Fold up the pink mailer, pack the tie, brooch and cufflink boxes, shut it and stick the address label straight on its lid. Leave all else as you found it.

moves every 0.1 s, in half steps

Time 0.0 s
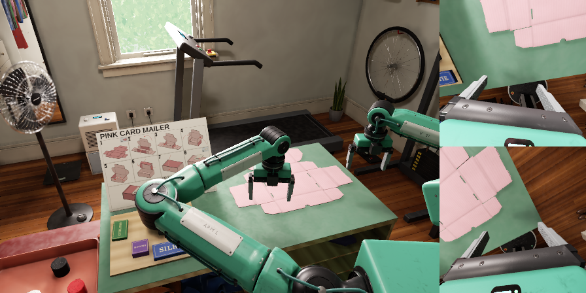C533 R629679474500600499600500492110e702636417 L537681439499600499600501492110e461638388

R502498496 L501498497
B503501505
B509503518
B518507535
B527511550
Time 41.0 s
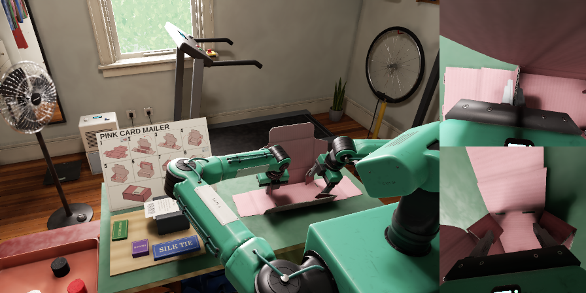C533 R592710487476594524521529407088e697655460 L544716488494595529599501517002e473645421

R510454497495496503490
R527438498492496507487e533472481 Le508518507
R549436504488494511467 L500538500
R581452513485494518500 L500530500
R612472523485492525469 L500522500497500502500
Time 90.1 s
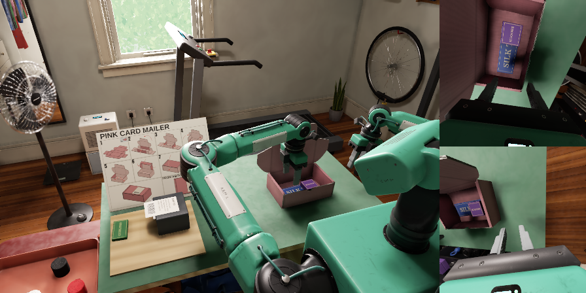C533 R626690490475597492592526529028e717651445 L559690475500600501531501405064e480634424

L376498442498486501500e392500429
L372500447498480501500
L371502452498474501500
L371502457498470501505
L370504462498466501500e417510409
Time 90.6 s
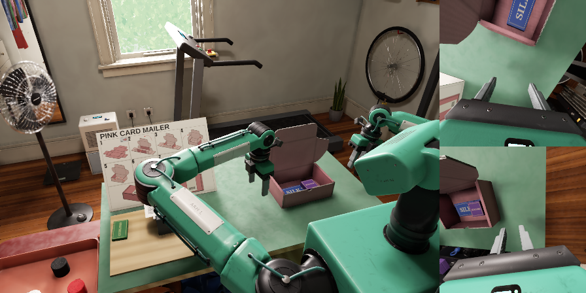C533 R626690490475597492592526529028e717651445 L527690462500600501549500413072e454635404

L369504465500464500500e428506408
L370504467500462500500
L370506467498460501505
L369508469498460501500
L369506469498460501500e459514413
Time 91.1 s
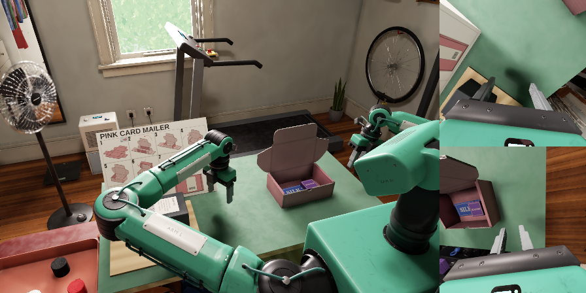C533 R626690490475597492592526529028e717651445 L493692454500600500575500434077e437639379

L370504471500460500500e466512418
L370504471500458500505e472510419
L369504469501458502500
L371504468499460503500
L372504470498460501500
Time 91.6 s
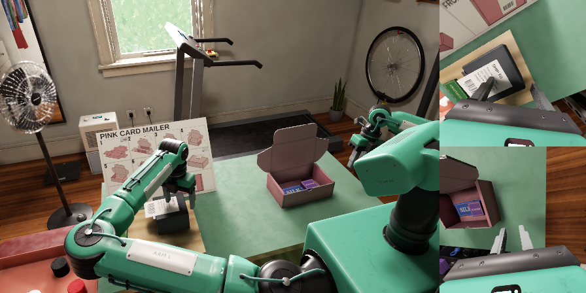C533 R626690490475597492592526529028e717651445 L459693446500600500594500466082e430643358

L371504473500460500504
L370504471500458500500e493510456
L372504470501458502500e495504464
L374504469501460502500e497504474
L379504471501462502506e498506480
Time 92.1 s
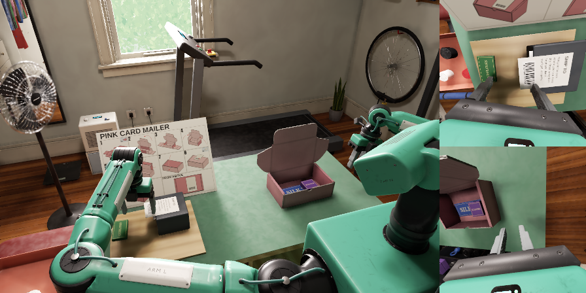C533 R626690490475597492592526529028e717651445 L426695438501600500600499502086e428645345

L404504477498470501500e499506491
L434502485498478501500e500500504
L468500493
hold
L503496498501500502500
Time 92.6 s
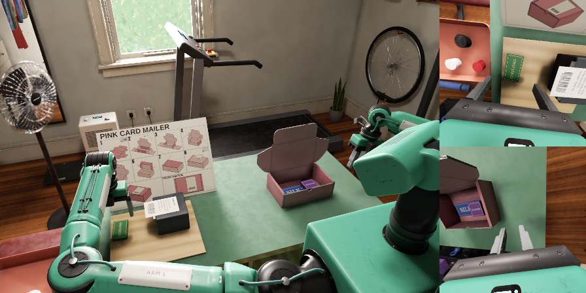C533 R626690490475597492592526529028e717651445 L410696435501600500598499519092e428646344

hold
hold
hold
hold
L504498500
hold
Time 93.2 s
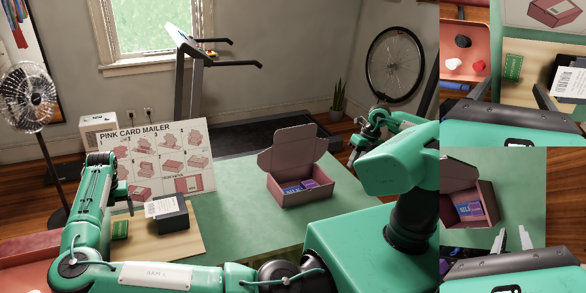C533 R626690490475597492592526529028e717651445 L411696435500600500598500519092e428646344

L504498500
hold
hold
hold
L499516503
L498538508500500500493
